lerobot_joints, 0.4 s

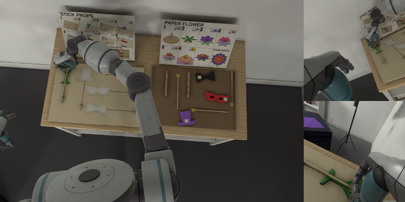R joints 95 -1 -89 46 110 -55 -43, 782 256 29, -19 3 -98, 16 99 0, 0, tips 24 49 133, 28 65 135, 9 54 89. L joints 67 124 -59 144 70 -35 44, 403 464 271, 0 0 -100, -100 0 0, 119, tips 21 14 152, 30 -130 154, 6 -130 154. Torso joints 479. Base. Camera 162 -167 1504, 23 -4 -97, -13 -99 1
{"right_j1.pos": 95.2, "right_j2.pos": -0.9, "right_j3.pos": -89.5, "right_j4.pos": 46.1, "right_j5.pos": 110.3, "right_j6.pos": -55.0, "right_j7.pos": -42.8, "right_grip.pos": 0, "right_thumb_x.pos": 24.2, "right_thumb_y.pos": 48.6, "right_thumb_z.pos": 132.7, "right_index_x.pos": 28.2, "right_index_y.pos": 65.2, "right_index_z.pos": 135.2, "right_middle_x.pos": 8.7, "right_middle_y.pos": 54.1, "right_middle_z.pos": 89.5, "left_j1.pos": 67.2, "left_j2.pos": 123.7, "left_j3.pos": -58.8, "left_j4.pos": 143.8, "left_j5.pos": 70.0, "left_j6.pos": -34.6, "left_j7.pos": 43.5, "left_grip.pos": 100, "left_thumb_x.pos": 21.4, "left_thumb_y.pos": 13.5, "left_thumb_z.pos": 151.9, "left_index_x.pos": 29.9, "left_index_y.pos": -129.6, "left_index_z.pos": 153.6, "left_middle_x.pos": 5.8, "left_middle_y.pos": -130.1, "left_middle_z.pos": 154.5, "t1.pos": 479.5, "forward.pos": 0.0, "left.pos": 0.0, "turn_left.pos": 0.0}

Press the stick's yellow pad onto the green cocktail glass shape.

{"right_j1.pos": 95.0, "right_j2.pos": -1.0, "right_j3.pos": -89.4, "right_j4.pos": 45.9, "right_j5.pos": 110.2, "right_j6.pos": -54.9, "right_j7.pos": -43.0, "right_grip.pos": 0, "right_thumb_x.pos": 24.3, "right_thumb_y.pos": 50.3, "right_thumb_z.pos": 131.7, "right_index_x.pos": 28.5, "right_index_y.pos": 63.3, "right_index_z.pos": 134.2, "right_middle_x.pos": 8.7, "right_middle_y.pos": 54.1, "right_middle_z.pos": 85.5, "left_j1.pos": 67.2, "left_j2.pos": 123.7, "left_j3.pos": -58.8, "left_j4.pos": 143.8, "left_j5.pos": 70.0, "left_j6.pos": -34.6, "left_j7.pos": 43.5, "left_grip.pos": 100, "left_thumb_x.pos": 21.4, "left_thumb_y.pos": 13.5, "left_thumb_z.pos": 151.9, "left_index_x.pos": 29.9, "left_index_y.pos": -129.6, "left_index_z.pos": 153.6, "left_middle_x.pos": 5.8, "left_middle_y.pos": -130.1, "left_middle_z.pos": 154.5, "t1.pos": 479.5, "forward.pos": 0.0, "left.pos": 0.0, "turn_left.pos": 0.0}
